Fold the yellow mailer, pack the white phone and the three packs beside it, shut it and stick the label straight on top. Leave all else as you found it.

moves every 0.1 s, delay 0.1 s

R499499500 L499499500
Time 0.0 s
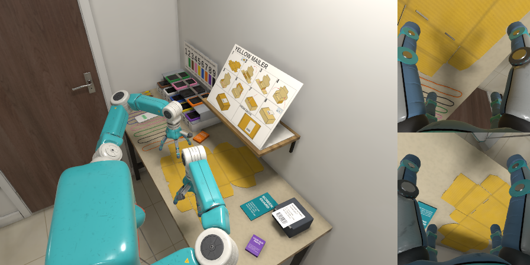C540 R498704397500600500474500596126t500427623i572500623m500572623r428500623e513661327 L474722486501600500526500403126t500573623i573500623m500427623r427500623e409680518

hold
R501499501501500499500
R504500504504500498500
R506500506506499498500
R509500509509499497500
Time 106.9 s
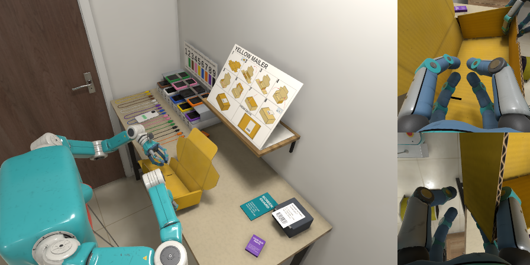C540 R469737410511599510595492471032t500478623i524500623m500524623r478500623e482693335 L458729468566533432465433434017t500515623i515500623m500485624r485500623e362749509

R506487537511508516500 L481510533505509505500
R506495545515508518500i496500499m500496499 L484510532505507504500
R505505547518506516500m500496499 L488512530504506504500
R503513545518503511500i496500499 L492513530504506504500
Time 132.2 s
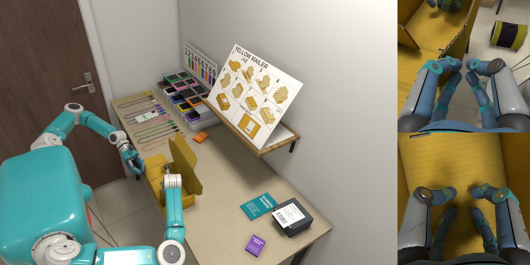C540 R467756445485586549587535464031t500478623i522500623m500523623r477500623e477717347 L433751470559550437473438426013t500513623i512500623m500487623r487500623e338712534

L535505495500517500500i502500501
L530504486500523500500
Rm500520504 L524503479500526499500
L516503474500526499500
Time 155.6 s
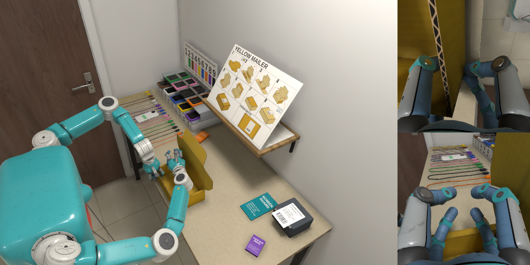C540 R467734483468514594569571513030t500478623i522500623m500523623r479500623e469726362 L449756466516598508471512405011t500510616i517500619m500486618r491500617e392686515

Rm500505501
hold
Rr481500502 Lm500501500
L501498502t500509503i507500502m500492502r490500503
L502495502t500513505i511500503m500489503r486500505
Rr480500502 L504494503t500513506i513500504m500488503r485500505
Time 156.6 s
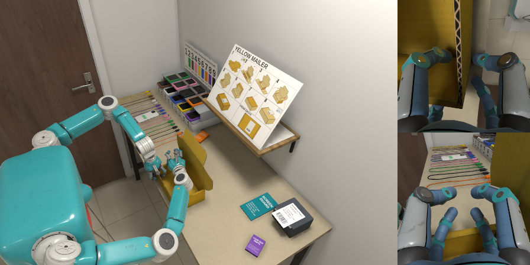C540 R467734483468514594569571513031t500478623i522500623m500523624r478500623e469726362 L450754467515598508471512405039t500526622i529500623m500474622r474500622e392685515

Rm500503500
Rm500502500
R498511500
R498507500 Lr499500501
R498503499m500502500 L500499500
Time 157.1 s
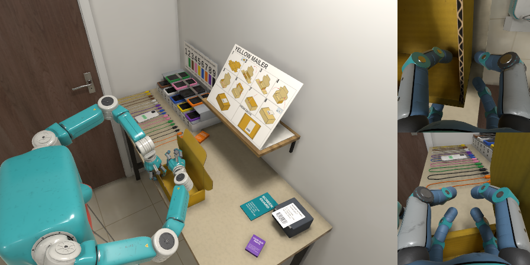C540 R467734483468515594569571513031t500478623i522500623m500524624r477500624e470725362 L450754467515598508471512405042t500527623i528500623m500473623r473500623e392685515

R498499499
R497499499m500498499r485500501
R497500499
Rr493500500
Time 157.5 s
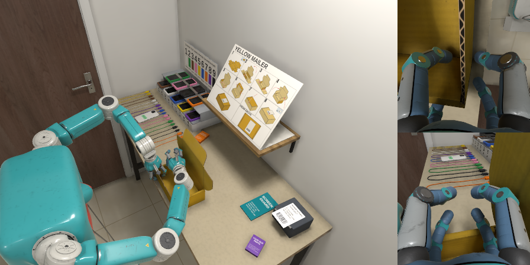C540 R467733484468514594570570513031t500478623i522500623m500523623r468500625e470725362 L451754467515599508471512405042t500528623i528500623m500473623r472500623e392685514

Rr496500500
Rm500499500r498500500
Rr499500500
Rr501500500
R498501499r501500500 L499499499
Rr502500500 L498499499
Rr503500500
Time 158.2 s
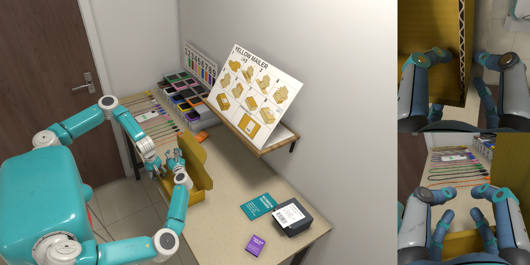C540 R467734483468514594570570514030t500478623i522500623m500522623r472500624e470725362 L450754467515599508471512405042t500528623i528500623m500473623r472500623e392685514

Rr503500500
Rr503500500
R499498500r503500500 L500498500
R499493500e498497500 L500493500e499498500
R499484500e496492501 L499485500e498494501
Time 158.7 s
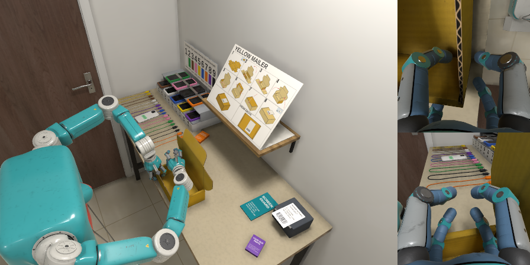C540 R467734483468514594570570514030t500478623i522500623m500522623r476500624e470725362 L450753467515599508471512405042t500528623i528500623m500473623r472500623e392684515

R499476499r501500499e495487501 L499477499e498489501
R499473499e495484501 L499473499e498486500
R499475499e495483501 L499475499e498485500
R500477500e495483501 L499478500e498486500
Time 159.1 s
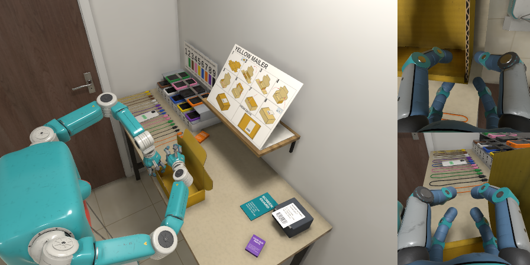C540 R467724483468514594570570514030t500478623i522500623m500522623r478500623e468718362 L450743467516598508471512405042t500528623i528500623m500473623r472500623e391678515

R499478500e495484502 L499479500e499486500
R499481500e494486502 L500480500e499487500
R499487499e493489502 L500486499e499490499
Re495496501 Le500497500
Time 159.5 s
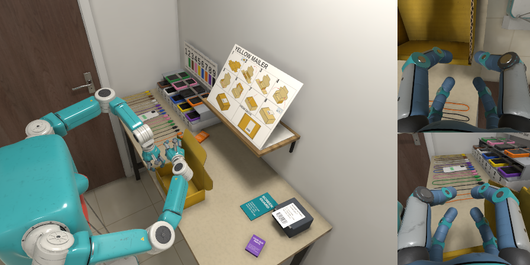C540 R467716483468514594570570514030t500478623i522500623m500522623r478500623e465712363 L450735467515599508471512405042t500528623i528500623m500473623r472500623e390673515

hold
hold
L499497500
hold
